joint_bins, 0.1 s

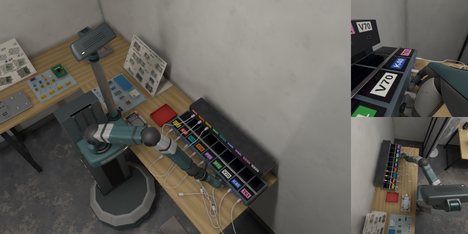R joints -37 67 81 -18 57, 613 461 32, 2 64 -77, 99 -9 -5, 5, tips 17 32 107, 18 59 109, 6 45 63. Torso joints 711. Base. Camera 997 -148 1703, -46 34 -82, 63 77 -3

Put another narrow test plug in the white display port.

128 128 128 128 128 29 128 128 127 128 128 128 128 128 130 128 128 128 128
